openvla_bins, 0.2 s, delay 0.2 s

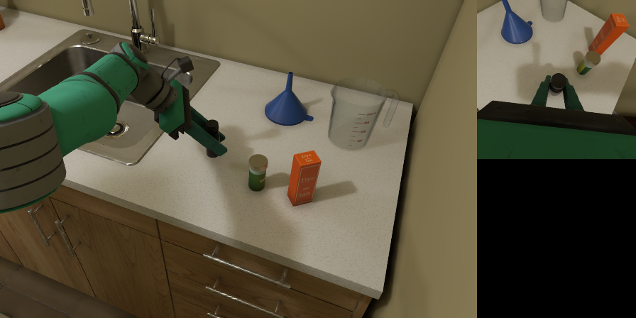R -44 -35 920, 62 50 61, 14 69 -71, 31. Camera 678, 2 -71 -70

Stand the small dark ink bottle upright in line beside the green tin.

128 137 132 128 128 128 58
